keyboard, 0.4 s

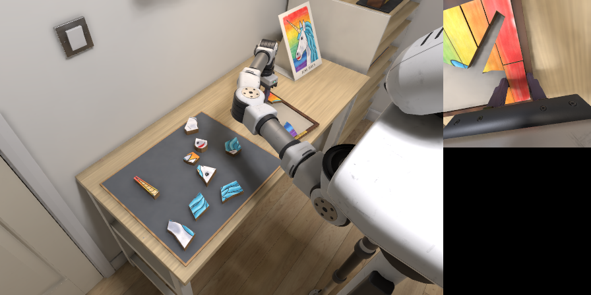R 172 812 1027, -1 100 0, -63 0 77, 41. Base. Camera 842, 0 74 67, 100 0 0

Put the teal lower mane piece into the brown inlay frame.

> a4 r28 s12
